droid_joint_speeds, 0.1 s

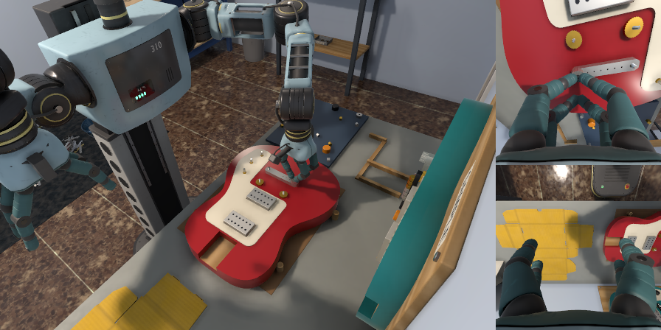R joints 0 109 28 113 -61 107 122, 353 -361 321, 0 0 -100, 0 100 0, 112, tips 19 -66 131, 19 66 131, -19 66 131, -19 -66 131. L joints 93 26 -102 88 -90 83 -130, 504 96 79, 2 7 -100, -98 20 -1, 2, tips 19 8 131, 19 -9 131, -19 -5 131, -19 5 131. Torso joints 676. Base. Camera 776 -415 684, -47 53 -71, 80 60 -7

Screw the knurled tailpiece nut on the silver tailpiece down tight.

[0.01, -0.02, -0.01, 0.01, -0.01, 0.00, 0.00, 0.00, 0.000, 0.000, 0.000, 0.000, 0.000, 0.000, 0.000, 0.000, 0.000, 0.000, 0.000, 0.000, -0.03, 0.02, 0.03, 0.01, -0.06, -0.07, -1.24, 1.00, 0.000, 0.000, 0.000, 0.000, 0.000, 0.000, 0.000, 0.000, 0.000, 0.000, 0.000, 0.000, 0.003, 0.000, 0.000, 0.00]
